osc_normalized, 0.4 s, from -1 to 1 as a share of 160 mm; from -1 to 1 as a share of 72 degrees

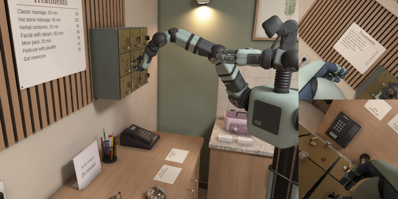R 543 -495 514, 49 -85 -19, -10 17 -98, 18, tips 13 24 105, 20 54 105, 5 55 105, -9 34 55. L 413 49 624, -8 -100 3, -100 9 4, 81, tips 13 10 103, 18 -89 104, 3 -89 105, -11 -90 102. Camera 1079 766 726, -42 -86 -28, -90 44 0

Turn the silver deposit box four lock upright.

[0.078, -0.082, -0.008, 0.015, -0.014, -0.002, 0.76, 0.001, 0.030, 0.000, 0.000, -0.031, 0.000, 0.000, -0.031, 0.000, 0.000, 0.000, 0.000, -0.002, -0.004, 0.001, 0.000, 0.000, 0.000, -1.00, 0.000, 0.000, 0.000, 0.000, 0.000, 0.000, 0.000, 0.000, 0.000, 0.000, 0.000, 0.000]
